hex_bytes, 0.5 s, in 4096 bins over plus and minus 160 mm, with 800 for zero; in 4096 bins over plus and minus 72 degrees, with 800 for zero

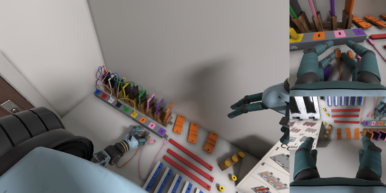R 320 346 190, 0 100 0, -82 0 57, 112, tips 19 -66 131, 19 66 131, -19 66 131, -19 -66 131. L -9 746 338, 66 36 66, 71 0 -71, 29, tips 19 28 131, 19 -18 131, -19 -12 131, -19 16 132. Base. Camera 773, 0 78 63, 100 0 0

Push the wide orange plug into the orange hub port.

7FD80580180080080000080080080080080080080080080080080080087081F6C4761731840BC18008008008008008008008008007F3809809800800800
